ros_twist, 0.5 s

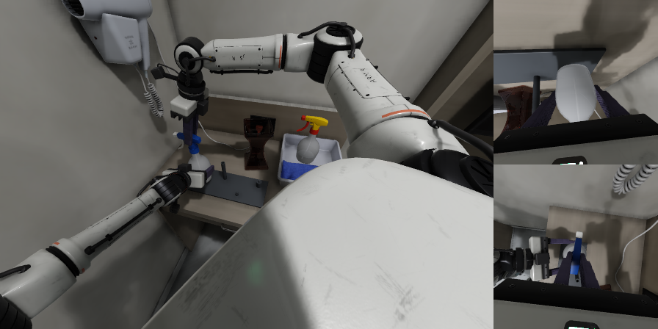R 574 -265 220, 25 12 -96, 45 -89 0, 19. L 576 -268 70, 51 -66 -55, 79 61 0, 89. Base. Head -47 46. Camera 124 -59 566, 47 -51 -72, -74 -68 0

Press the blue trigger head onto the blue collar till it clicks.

right_twist: {linear: {x: 0.000, y: 0.000, z: -0.010}, angular: {x: -0.01, y: 0.00, z: 0.00}}
right_gripper: {position: 0.050}
left_twist: {linear: {x: 0.000, y: 0.000, z: 0.000}, angular: {x: 0.00, y: 0.00, z: -0.01}}
left_gripper: {position: 0.116}
cmd_vel: {linear: {x: 0.000, y: 0.000}, angular: {z: 0.000}}
head: {pan: 0.00, tilt: 0.00}
